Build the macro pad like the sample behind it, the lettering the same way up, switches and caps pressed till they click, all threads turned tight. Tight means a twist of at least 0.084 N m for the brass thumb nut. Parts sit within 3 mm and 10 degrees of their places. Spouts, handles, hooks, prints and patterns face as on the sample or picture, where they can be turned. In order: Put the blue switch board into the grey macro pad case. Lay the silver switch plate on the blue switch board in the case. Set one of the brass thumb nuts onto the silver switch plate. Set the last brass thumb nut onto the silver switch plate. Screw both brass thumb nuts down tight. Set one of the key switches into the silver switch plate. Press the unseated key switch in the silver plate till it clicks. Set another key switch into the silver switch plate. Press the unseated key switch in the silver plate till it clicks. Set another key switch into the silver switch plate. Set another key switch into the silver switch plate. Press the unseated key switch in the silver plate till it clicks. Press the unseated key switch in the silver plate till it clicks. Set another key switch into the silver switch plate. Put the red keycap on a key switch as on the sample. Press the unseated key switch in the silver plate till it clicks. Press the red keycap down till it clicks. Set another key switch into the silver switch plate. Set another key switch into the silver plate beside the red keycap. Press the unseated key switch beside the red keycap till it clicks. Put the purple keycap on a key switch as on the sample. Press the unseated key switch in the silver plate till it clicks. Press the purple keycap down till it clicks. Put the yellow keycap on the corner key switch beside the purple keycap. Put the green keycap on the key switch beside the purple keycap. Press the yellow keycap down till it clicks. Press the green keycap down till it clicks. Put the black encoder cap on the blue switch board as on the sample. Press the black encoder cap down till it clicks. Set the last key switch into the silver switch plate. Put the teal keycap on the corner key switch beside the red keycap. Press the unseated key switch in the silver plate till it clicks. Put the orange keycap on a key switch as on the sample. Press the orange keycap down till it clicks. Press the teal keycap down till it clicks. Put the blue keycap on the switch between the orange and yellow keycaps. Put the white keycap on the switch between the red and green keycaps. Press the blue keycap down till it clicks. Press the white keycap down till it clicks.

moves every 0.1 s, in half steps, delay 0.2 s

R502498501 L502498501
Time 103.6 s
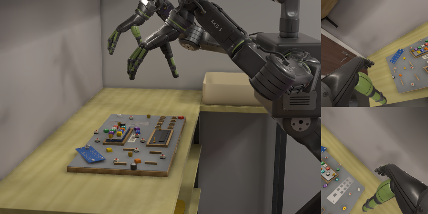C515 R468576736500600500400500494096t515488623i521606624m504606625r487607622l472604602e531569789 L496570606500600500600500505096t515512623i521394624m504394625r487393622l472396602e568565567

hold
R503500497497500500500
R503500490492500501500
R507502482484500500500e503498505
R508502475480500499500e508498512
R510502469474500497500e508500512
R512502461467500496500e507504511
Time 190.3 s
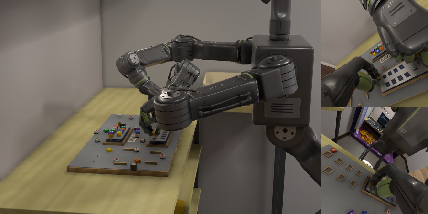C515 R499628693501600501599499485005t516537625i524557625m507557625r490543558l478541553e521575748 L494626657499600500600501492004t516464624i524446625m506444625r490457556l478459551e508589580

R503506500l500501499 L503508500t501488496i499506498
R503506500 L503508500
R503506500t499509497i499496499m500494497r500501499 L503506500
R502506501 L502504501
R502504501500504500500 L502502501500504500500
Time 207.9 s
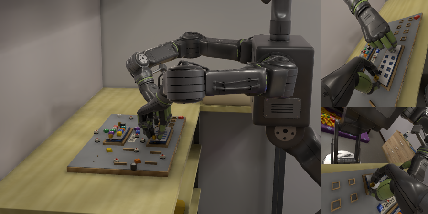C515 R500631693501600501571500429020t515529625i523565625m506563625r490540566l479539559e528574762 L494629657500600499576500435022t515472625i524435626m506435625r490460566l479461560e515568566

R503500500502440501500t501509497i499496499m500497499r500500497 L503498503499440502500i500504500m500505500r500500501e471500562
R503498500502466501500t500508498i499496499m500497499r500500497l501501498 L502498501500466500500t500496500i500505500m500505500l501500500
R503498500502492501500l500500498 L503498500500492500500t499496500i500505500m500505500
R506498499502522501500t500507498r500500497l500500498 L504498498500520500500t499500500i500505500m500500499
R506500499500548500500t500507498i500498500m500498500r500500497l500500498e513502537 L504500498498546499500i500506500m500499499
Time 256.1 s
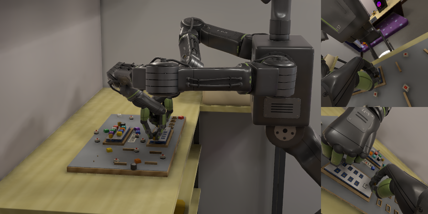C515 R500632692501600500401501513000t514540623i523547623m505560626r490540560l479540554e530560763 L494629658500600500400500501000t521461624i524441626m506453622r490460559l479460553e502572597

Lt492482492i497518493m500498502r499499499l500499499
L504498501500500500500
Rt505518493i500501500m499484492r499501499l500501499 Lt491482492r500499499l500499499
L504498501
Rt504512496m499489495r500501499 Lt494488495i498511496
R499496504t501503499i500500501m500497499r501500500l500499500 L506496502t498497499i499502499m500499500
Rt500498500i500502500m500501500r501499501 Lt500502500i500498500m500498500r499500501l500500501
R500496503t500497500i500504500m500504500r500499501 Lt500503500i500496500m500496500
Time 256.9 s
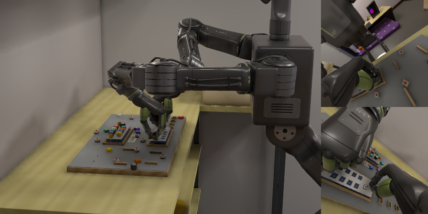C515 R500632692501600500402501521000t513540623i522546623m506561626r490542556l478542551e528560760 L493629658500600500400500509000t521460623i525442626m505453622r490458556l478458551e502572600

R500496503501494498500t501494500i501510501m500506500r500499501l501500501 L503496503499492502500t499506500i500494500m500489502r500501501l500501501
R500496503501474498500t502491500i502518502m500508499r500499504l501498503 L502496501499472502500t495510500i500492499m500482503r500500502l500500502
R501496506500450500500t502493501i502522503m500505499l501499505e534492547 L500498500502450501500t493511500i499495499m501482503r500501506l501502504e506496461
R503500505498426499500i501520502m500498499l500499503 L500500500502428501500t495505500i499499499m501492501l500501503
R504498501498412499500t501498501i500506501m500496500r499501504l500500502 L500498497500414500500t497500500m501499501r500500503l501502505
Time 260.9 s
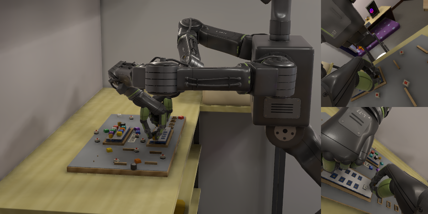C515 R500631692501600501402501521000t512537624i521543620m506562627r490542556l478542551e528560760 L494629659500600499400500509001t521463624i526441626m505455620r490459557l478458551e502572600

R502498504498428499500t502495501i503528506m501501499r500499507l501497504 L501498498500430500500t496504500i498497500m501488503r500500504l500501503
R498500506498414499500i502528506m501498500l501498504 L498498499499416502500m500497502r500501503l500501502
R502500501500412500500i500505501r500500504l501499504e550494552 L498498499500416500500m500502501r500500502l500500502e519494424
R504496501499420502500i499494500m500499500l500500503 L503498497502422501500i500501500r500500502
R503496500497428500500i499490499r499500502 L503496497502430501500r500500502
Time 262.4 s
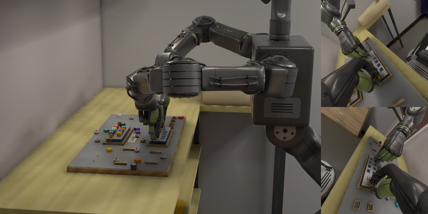C515 R501632693502600501467502406009t515535625i524557626m506560626r490540566l479539560e543559777 L494629658500600499476499403008t515466624i524442626m506443625r490460566l479461559e514566568

R501500498500526500500t501510497i499497498m500494497r500500499l500500499 L501500498500528500500t501489497i498507498m500503498r500500499l500499499
R503500500500540500500t502519494i498494496m499490496r500500497l501500497e503482497 L500500500500540500500t502481493i498512496m499506496r500500497l500500497e484514528
R503500500501552498500e502496501 L502500501500550500500t501484495i498511496l501500497
R503498500501560498500t501514495r500500497l501501497 L502500501500558500500t501484494i497512495r500500497l501500497
R500500500500564500500i499497499r500500497l501500497 L502500501500562500500t500482493i496513495m500505497r500500497l501499498
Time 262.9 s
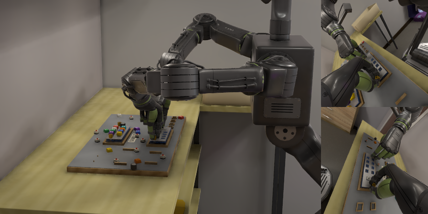C515 R501632693502600501449502414003t515537624i523552625m506559625r490540565l479539559e543557777 L494629658500600500458499409004t516464624i524443626m506447624r490460565l479461558e512568571

R500500500502570501500t503514495m500488495l500500498 L502500501500568500500t500484495i497512496m500503499l500500498e475508558
R500498500500578500500r500500497l500500498 L503500503500576500500t500482494i497513495m500503499r500500497l500500498
R498498499500586500500t504516494i499497499m500487494r500500497l500500498 L502498504499584502500t500481492i497515494m500503498l500500498
R498498499500590500500t505513496i499500500m499488494l500501498e445504438 L503498503499586502500t499480492m500503499r500499497l500499498e480500580
R499498502502578501500t506515494m499486493r499501498l500501498 L503498503500576500500m500501500l500499498
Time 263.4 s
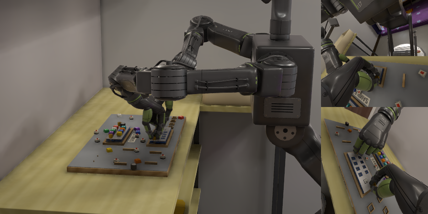C515 R501632693502600501408502461001t512539623i523549623m506560626r491540560l479539555e539560774 L494629658500600500413500451000t517462624i525443626m505450623r490460560l479461554e505571585

R499498502502560501500t507518493i501503501m499484492 L504498501500558500500t498481492i495514495m500503499
R499498504501536498500t506519492i501503501m499482491r500501498l500501499 L506498502499532502500i495513495m500503498r499499498l500499499
R501498506501512498500r500501499l500501499
Ri501504502 L504500501500502500500i496514494m501499500r499499499l500499499
Ri501505502r500502499l500501499
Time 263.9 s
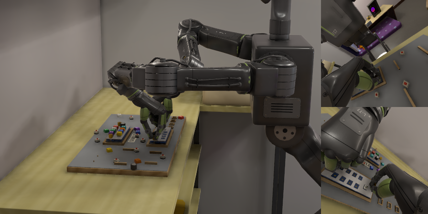C515 R500632692501600500402501520000t513539623i522546622m508561626r490541557l479541552e528561760 L494629658500600500400500508000t522460623i525444626m505455621r490459557l479459552e502572600

hold
Rt504515495i501504502m497485493 L504498501t496487495i497511496m500499501r500499500
R501498506t501505499i500501501m499495498r500499500 Lt498495499i499504499
R501496508t500499500i500501500m500501500l500499501 L505496504t500501500i500499500m500499500r500501500
Rt500497500i500504500m500503500 L505496504t500503500i500497500m500496500r500501500
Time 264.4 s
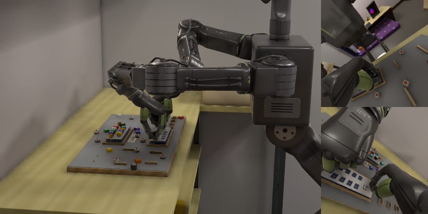C515 R500632692501600500402501521000t513539623i522546622m509561626r490543556l478542551e528561760 L494629658501600500400501509000t522460623i525443626m505455620r490458556l478458551e502572600

R501498508500498500500t501495500i501506501m500504500 L503496503499494502500t499504500i500495500m500494501
R501498508500478500500t502491500i502517503m499506499r500499502l501499504 L503498503499476502500t495510500i499490499m500483504r500501504l501502502
R501498508501454498500i503522504m498503499r500499506l501499503e531492541 L502498501499454502500t493512500i499493499m501479505l501502505e505496465
R499498507501432498500i503525504m498499499r500499505l501498504 L500498500499432502500t494508500i499497499m501486503r500501507l500501504
R496498507500416500500i502526505l500499504 L498498499500416500500t497501501m501496502l500501503e516494430
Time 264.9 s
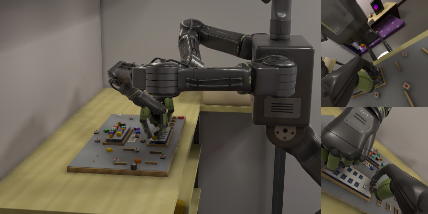C515 R501631692501600500400501509012t514531624i522549621m509568626r490541557l478540553e529561762 L494629659500600499400500497014t520468624i525435626m505443623r490459558l479460552e502572599

R500500503498412499500t500500501i500508502m499498500r500500502l500499504e553494555 L498500499503414500500r500500504l500500503
R502496501497418500500i499496501r500500502l500500503 L500496497502422501500t499498500r500500502l500500503
R503494500499426502500i499491500 L501496496500430500500i500501500r500500502
R503498500499432502500t500503500m500497500r500500503 L503498497500434500500t499497500i500504500m500503500l501500502
R500498500497438500500t500501500i500496500m500499500 L503498497502438501500t500494499i499502500m500503499
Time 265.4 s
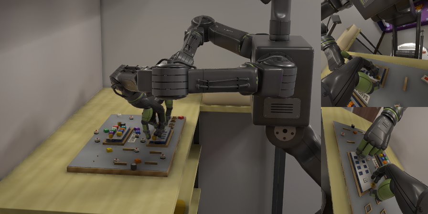C515 R500632693502600502421503439025t515528625i524570626m506566625r490540563l478539559e542559776 L494629659500600499428499431022t515472624i524434625m507435625r490460565l478461558e507570581

R497498500497444500500t501507498i500497499m500497499 L503498497502444501500t500496500i500504500m500505500e522482461
R500498500499454502500t500505500i500495500m500495500 L501500498501456498500t500496500i500505500m500505500
R503498500499466502500i500495500 L501498498500468500500
R502498501500480500500t500502500i500496500m500496500 L503498500500482500500t500496500i500505500m500505500
Rt500504500i500494500m500495500 Lt500496500i500501500m500505500
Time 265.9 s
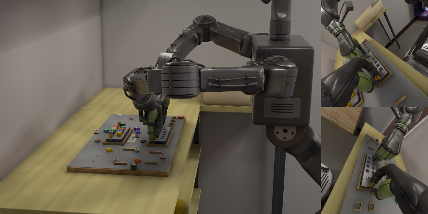C515 R501632693502600501461501408013t515534624i524562625m506561625r490540566l478539559e543559777 L494629658500600500471500404011t515466624i524440625m507441625r490460566l479461559e513567570

Rt500505500i500495500m500499500 Lt500501500m500505500
R503500500502502501500t500499500i500495500e498490496 L501498498500502500500t500499500i499502500
R503500500502512501500i500494499 L503500500500512500500t501490497i499507498m499503498r500500499
R503500500500526500500t500508498i499497499m500495498 L502500501500526500500t502483495i498509497m499507496r500500497l500500497
R503500500500542500500t501517495i498494497m499491496r500500497l501501498e503488500 L500500500500542500500t502483494i498509497m499507496e485512527
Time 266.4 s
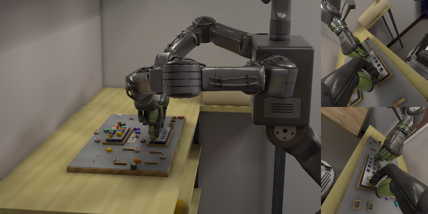C515 R500632693502600501465502406008t515535625i524556626m506559626r490540566l478539559e543560777 L494629658500600500475500403007t515466625i524441626m507446626r490460566l479461559e513566568

R503500500501552498500t502519494i498493497m499490496e500502500 L502500501500552500500r500500497
R503500500501560498500t502517494l501501497 L502500504499558502500t500483494i498510496r500500497l501499498
R502500501500566500500r500500497 L503500503500562500500t500482493i498512495l501499498
R502500501500570500500t503516494m500488495l500500498 L503500503500568500500t500480492i498513495r500500497l500499498e475512558
R502500501500576500500t504518493m500486494r499500497l500500498 L503500503500576500500t501479492i498514495l500500498
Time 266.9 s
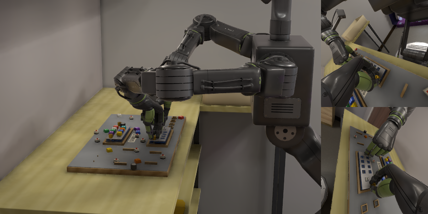C515 R501632693502600502427503432003t514538624i523552625m506560626r491540563l479540556e543558777 L494629658500600500435499424003t516463624i523442626m506450623r490460562l479460555e509570576

R500500500500586500500t505520492i498494497m499485493r499500497l500500498 L505498504500584500500t501479491i497515494r500499497l500500498e476500579
R500500500500590500500t505514495i499498499m499487494l500501498 L505498504499588502500t499479491l500499498
R500498503502578501500t508517494m498486493r500501497l500501498e451500441 L506498502499576502500m500500501r500499498l500499498
R502498504502562501500t510519493i500499500m499484492l500501498 L506498502498558499500t495480492i497516494m501498502r500499498
R501498506501536498500t511521492i499498499m498482491l500501498 L506498502497532500500t494480491m501496502
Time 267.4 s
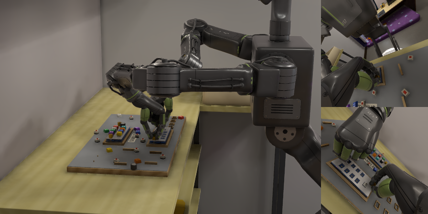C515 R500632692501600500400501500000t509539623i523549623m507561626r490540559l478541553e534561768 L493629659500600500401500488000t520461624i524441626m505454621r490459558l478459552e503571594

R501498506m499482491r500501499 L504498501499512502500t493480491i497517493m501495503r499499499
hold
Rr500502499 Lt492480491m501494503r500498499
Rt504515494m501488494
R499498504t501505499i500499500m501496499r500499500
R499496502t500499500i500501500m500501500 Lt492480491m501493504
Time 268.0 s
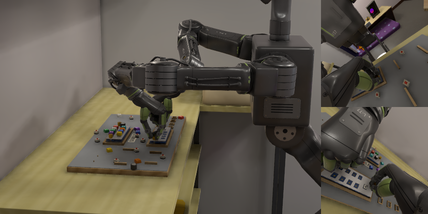C515 R500632692501600500402501521000t515541624i523548623m504559626r490542556l478542551e528562761 L494629659500600500400501509000t520461624i525441626m506454621r490458556l478459551e502571601

R499496502t500497500i500504500m499503500 Lt499481492i496518493
R499496502500498500500t500496499i501506500m499504499
R500496503500478500500t501490500i502515502m501508499r500499502l500498504 Lt500480492i495519492m501494504
R503496503500454500500i502518502m502507499r500499506l500499503e529494543
R506498502500430500500i500514502m502501500r500499505l501498505
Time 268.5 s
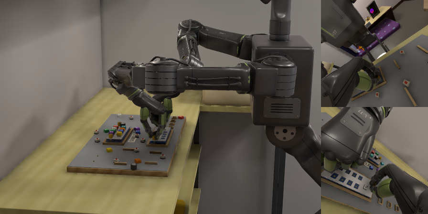C515 R500631692501600500402501521005t514537624i523551623m504563626r490541556l478542551e528561760 L493629659500600500400501509000t513460623i526442626m506454622r490457556l478459551e502571601

R506498502500414500500i499504501l500500503e554498563
R506498502498414499500i499498500m501497500r500500502l500500503
R503496503498420499500i500497500r500500502l500500502 Lt501480492i494519492
R502496501498426499500r500500502e527484520
R501496498497434500500t500503500i500497500m500497500r500500503l501499502 Li495518493
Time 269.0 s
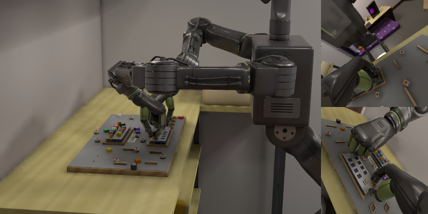C515 R501632692502600502409502458023t515528624i524567625m506566625r490540562l478540557e539560774 L493629659500600499400500509000t513460623i526442626m506454622r490457556l478459551e502571601

R501498498497438500500t501505499i499498499m500497499
R502498501499444502500t500503500i500496500m500496500 Li494520491
R502498501499454502500t500503500i500497500m500496500
R503498500499466502500t500502501m500496501 Lt502480491i495519492
R503498500500480500500t500503500i500496500m500501500
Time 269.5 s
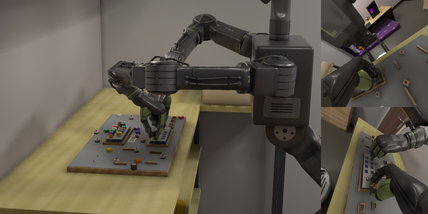C515 R501632693502600501451502413016t515532624i523563625m506562625r490540566l479539559e543558777 L493629659500600499400500509000t513460624i525441626m506454622r490457556l478459551e502571601

R503498500500492500500t500504500
Rt500504500i500496500 Li497523490
R503500500500504500500t500504500i500496500e498492496
R501500498500514500500t500499500i500496500 Li499521491
R503498497502526501500i500496500
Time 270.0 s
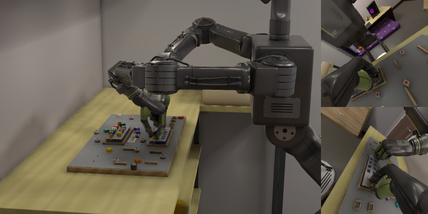C515 R501632693502600501467501406009t515536624i524557625m506562625r490540566l479539559e543561778 L494629659500600499400501509000t514460624i521440627m506453623r490457556l478459551e502571601

R503500497500540500500i500495500e503488500
R503500497501552498500t501509498i499498499m500496499r500500499l500500499e500506503 Lt501479491i498522490
R503500497501560498500t502518494i498495497m500492497r500500497l500500497
R501498498502564501500t502523491i498493496m499489496l501500497 Li497521491m500500501
R500498497502570501500t502519492m499489495r500500497
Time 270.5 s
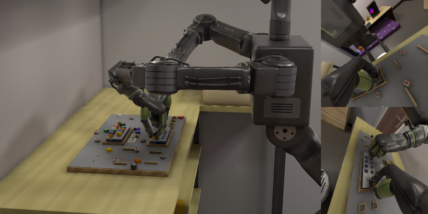C515 R501632693502600501440503420005t515537624i524551625m506562625r490540566l479539559e543558777 L494629659500600499400501509001t514461624i522441626m506450625r490457556l478459551e502571601

R497498497500578500500t501515494i499497499m499489495r500500497l501501498 Li500520492
R496498499500586500500t501507498i500501501m500492497l500500498 L502500501
R496498502502588501500t500505498i500502501r500500497l500500498e446500439 Li500522491m500499500
R497498500502578501500t499508497i500501500m499491496r500500497l500500498
R499498502502560501500t500512496l500501498 Lt503479491i492516493m500501499
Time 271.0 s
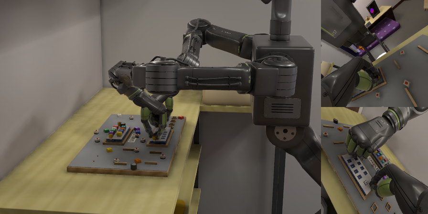C515 R501632692502600501403502477000t516541623i522547623m506562625r490540561l479540555e536562771 L494629659500600499400500509000t513461624i525442626m506450625r490457556l478459551e502571601

R499498504500534500500t502515494i500501500m499490495r500501498l500501498 Lt505480492i493507497m499508494
Rt504518493i500499500m500489495
Rt504520492m500488495l500501499
Rm499488495r499501499l500501499 Li497505498m500510495
Rt503516494m499491496
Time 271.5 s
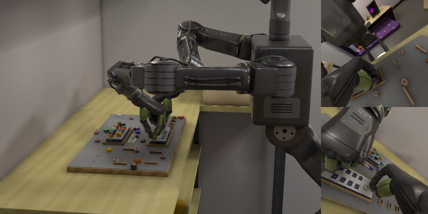C515 R500632691501600500402501521000t514540624i522545622m507562625r491540557l479541552e528562761 L493629658500600499400500509000t512457622i524451623m505449625r490457556l478459551e502571601

R501496506501502498500t501505499m499497499r500501500 Lt505489496i499501499m501504497r499501502l500500501
Rt500499500i500501500m500501500r501499501l500499501 Lt504503500i500492501m502492500r500502506l500501503
Rt500497500i500504500m500503500 Lt504512502i501486502m501486502r500501506l500501505
R502498504500496500500t500496500i501506501m500505500 Lt503515502i501484502m501485502r500502508l500501504
R503496505500478500500t502491500i502518503m500507500r500499502l501499503 Li501483503m501484503r500501505
R503496505500454500500t502492500i502523504m500504500r499501505l501499504e531492541 Lt500505500i500482503m502484503r500501503l500500502
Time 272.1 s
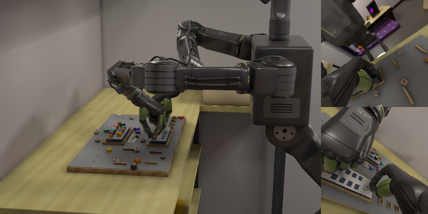C515 R500631692501600500402501522002t513537624i521545621m507563625r491540558l478541552e528562760 L492629658500600499400500509000t514461623i524449623m505447623r490458561l478459554e502571601

R506500505500430500500t502493500i501521502m500501500r499500505l500499503 Li500481504m502484504r500500501
R507498504500414500500t501498500i501511502m500496500r500499503 Lt500499500i499480504m503484504
R506500502500414500500i501507502r500500502l500500502e550494555 Li499479505m503483505l501500501
R506500502498418499500t500501500i501504502r500500502 Li498478504m504483505
R507502501498426499500 Li498477504m504482505
